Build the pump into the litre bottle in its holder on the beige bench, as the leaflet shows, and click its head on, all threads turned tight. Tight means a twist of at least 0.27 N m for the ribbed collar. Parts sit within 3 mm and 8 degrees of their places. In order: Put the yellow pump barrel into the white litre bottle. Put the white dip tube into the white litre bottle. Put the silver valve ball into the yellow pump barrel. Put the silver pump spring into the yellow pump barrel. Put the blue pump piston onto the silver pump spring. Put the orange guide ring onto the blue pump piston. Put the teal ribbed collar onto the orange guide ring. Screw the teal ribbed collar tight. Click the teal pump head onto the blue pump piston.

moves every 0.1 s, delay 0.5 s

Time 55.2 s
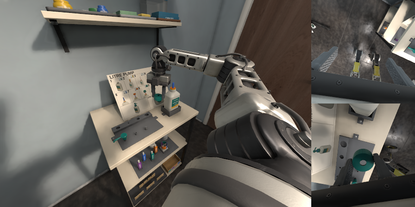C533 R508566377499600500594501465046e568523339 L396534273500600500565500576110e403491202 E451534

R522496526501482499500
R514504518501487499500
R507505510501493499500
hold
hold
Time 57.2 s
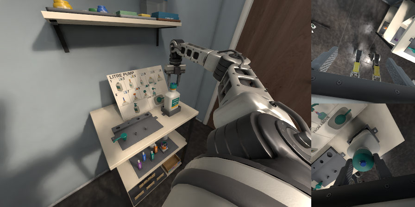C533 R529565401500600500598500521046e565522340 L396534273500600500565500576110e403491202 E451534

hold
R501503501
R501500501
R500499500
hold
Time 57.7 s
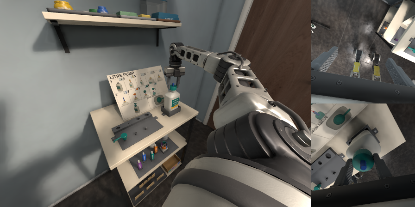C533 R529568402501600501598499521046e565523340 L396534273500600500565500576110e403491203 E451534

R500499500
hold
R500500500500500500510
hold
hold
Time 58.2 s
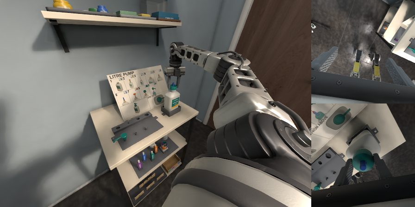C533 R529567401500600500598500521046e565523340 L396534273500600500565500576110e403491202 E451534

hold
hold
hold
R500503501
R500506501
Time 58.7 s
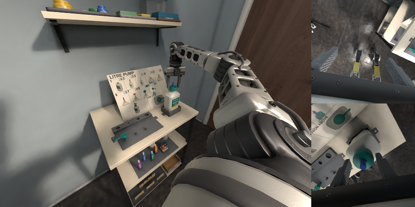C533 R529567401500600500598500521056e565523340 L396534273500600500565500576110e403491202 E451534

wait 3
R500501500500500500486
hold
hold
R500500500500500500493
hold
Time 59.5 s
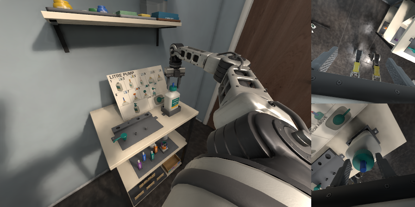C533 R529569402500600500598500521056e565523340 L396534273500600500565500576110e403491202 E451534

R500500500500500500504
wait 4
R500500500500522500500
R500501500500545500500
R500501500500554500500
R500501500500554500500
R500501500500554500500e501496498
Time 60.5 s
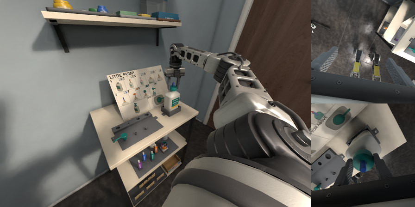C533 R529569402500600500598500521046e565523340 L396534273500600500565500576110e403491202 E451534

R500501500500555500500
R500501500500555500500
R500501500500554500500
R500501500500554500500
R500501500500555500500
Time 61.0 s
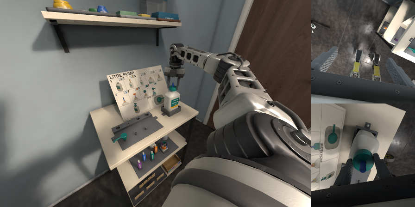C533 R529569402500600500582500443046e565523340 L396534273500600500565500576110e403491202 E451534

R500501500500555500500
R500501500500555500500
R500501501500555500500
R500501501500554500500e501497498
R500501500501554500500
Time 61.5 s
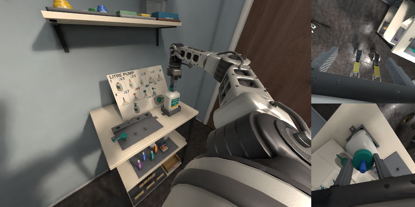C533 R529569402500600500495500400046e565523340 L396534273500600500565500576110e403491202 E451534

R500501500501555500500
R500501501500555500500
R500501501500554500500
R500501501500554500500
R500501500500555500500
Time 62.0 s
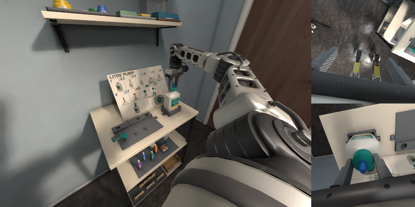C533 R529569402500600500418500442046e565523340 L396534273500600500565500576110e403491202 E451534

R500501500500555500500e501497499
R500501500500555500500
R500501501500555500500
R500501501500554500500
R500501500500554500500
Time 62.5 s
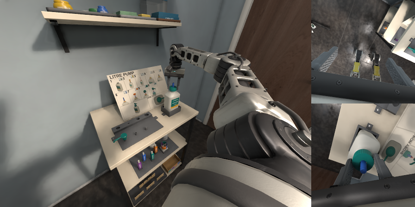C533 R529569402500600500412500547046e565523340 L396534273500600500565500576110e403491202 E451534

R500501500500555500500
R500501500500555500500
R501501500500551500500
R500501500500532500500
R500500500500512500500
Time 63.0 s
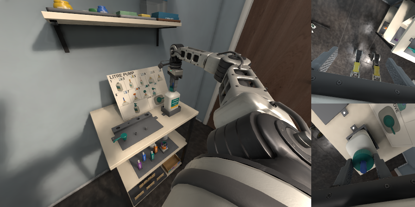C533 R529570402500600500493500600046e566523340 L396534273500600500565500576110e403491202 E451534

hold
hold
R500500500500500500510
hold
R500500500500496500500
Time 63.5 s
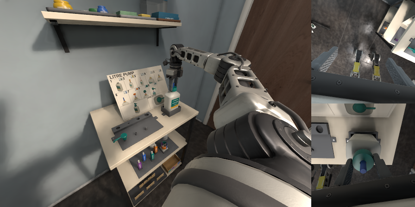C533 R529570402500600500566500575046e566523340 L396534273500600500565500576110e403491202 E451534

R500500500500477500500e499497501
R500500500500457500500
R500500500500448500500
R500501500500446499500
R500500500500445500500
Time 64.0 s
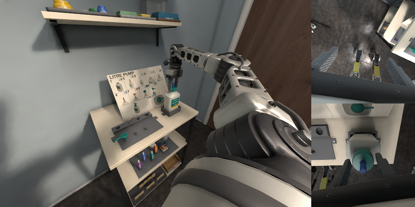C533 R529570402500600500567500575056e566523340 L396534273500600500565500576110e403491202 E451534

R500500500500445500500
R500500500500446500500e501498498
R500500500500446500500
R500499500500445500500
R500500500500445500500
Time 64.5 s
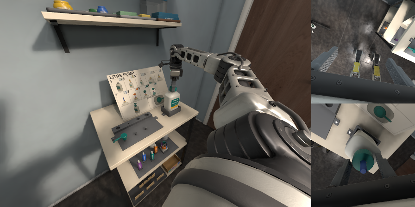C533 R529570402500600500490500600056e566523340 L396535273500600500565500576110e403491202 E451534

R500501500500446500500
R500500500500446500500
R500500500500445500500
R500500500500445500500e499497501
R500500500500446500500
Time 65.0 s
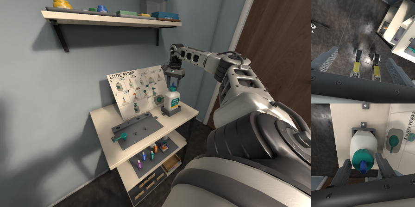C533 R529569401500600500410500544056e566523340 L396534273500600500565500576110e403491202 E451534

R500499500500446500500
R501501500500445500500
R500500501500445500500
R500500500500446500500
R500500500500446500500
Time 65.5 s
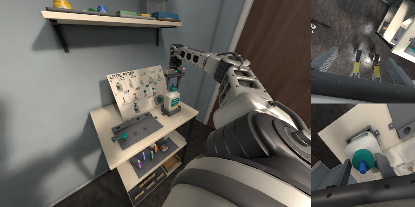C533 R529570401500600500410500457056e565523340 L396534273500600500565500576110e403491202 E451534

R500500500500445500500
R500500500500445500500e500497500
R500500500500446500500
R499499500500446500500
R500500500500445500500
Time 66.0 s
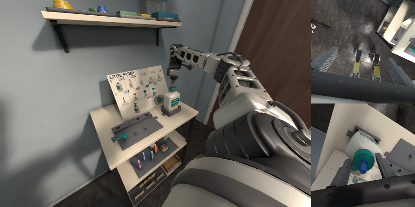C533 R529570402500600500488500401056e565523340 L396534273500600500565500576110e403491202 E451534

R500500500500445500500
R500501500500446500500
R500500500500449500500
R500500500500468499500
R500500500500488499500
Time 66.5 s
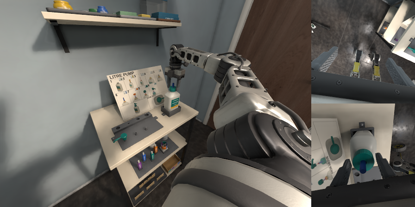C533 R529570402500600500578500437056e566523340 L396534273500600500565500576110e403491202 E451534

R500500500500498500500
hold
R500500500500501500486
hold
R500500500500500500500
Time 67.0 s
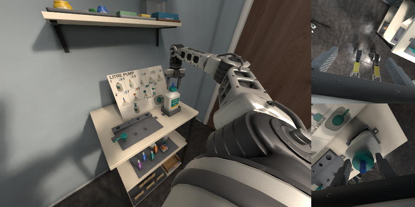C533 R529570402500600500598500520056e566524340 L396534273500600500565500576110e403491202 E451534

R500500500500500500494
R500500500500504500500
R500500500500522500500e500495499
R500500500500542500500
R500500500500553500500
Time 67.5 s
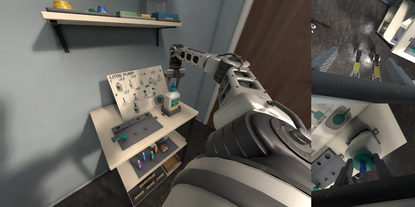C533 R529570402500600500598500521045e566524340 L396534273500600500565500576110e403491202 E451534

R500500500500555500500
R500500500500555501500
R500500500500554501500
R500500500500554500500
R500500500500555500500
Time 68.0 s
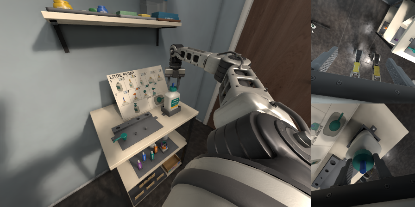C533 R529570402500600500598500480045e565523340 L396534273500600500565500576110e403491202 E451534

R500500500500555500500
R500500500500555500500
R500500500501555500500e501498500
R500500500501554500500
R500500500500554500500
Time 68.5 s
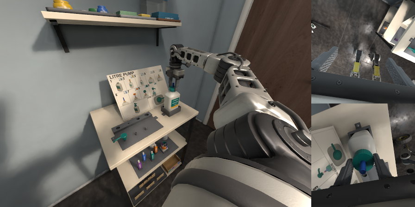C533 R529570402500600500545500411045e565523340 L396534273500600500565500576110e403491202 E451534

R500500501500555500500
R500500500501555500500
R500500500501555500500e501498500
R500500501500555500500
R500500501500555500500
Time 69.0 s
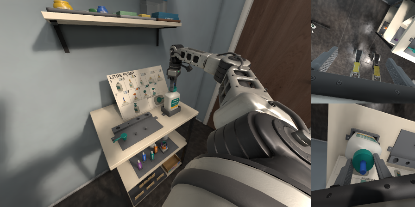C533 R529570401500600500440500420045e566523340 L396534273500600500565500576110e403491202 E451534

R500500500501554499500
R500500500501554500500
R500500500500555500500
R500500501500555500500e499498500
R500500500500555500500
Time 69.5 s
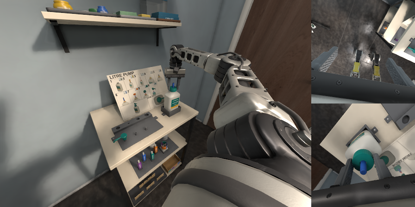C533 R529570402500600500400500499045e566523340 L396534273500600500565500576110e403491202 E451534

R500500500500555500500
R500500500500554500500
R500500500500554500500
R500500500500555500500e499498501
R500500500500551500500
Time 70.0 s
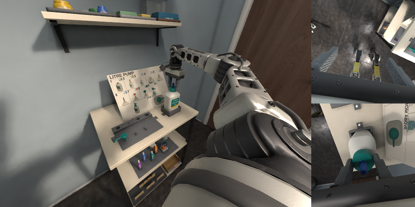C533 R529570402500600500455500589045e566523340 L396534273500600500565500576110e403491202 E451534

R500500500500532500500
R500500500500512500500
hold
hold
R500500500500500500511
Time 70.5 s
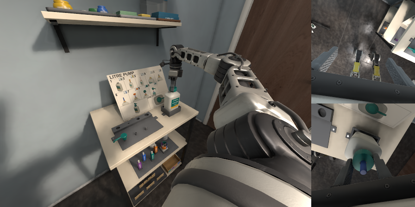C533 R529571402500600500551500586045e566523340 L396534273500600500565500576110e403491202 E451534

hold
R500500500500497500500
R500500500500480500500
R500500500500462500500
R500500500500453500500
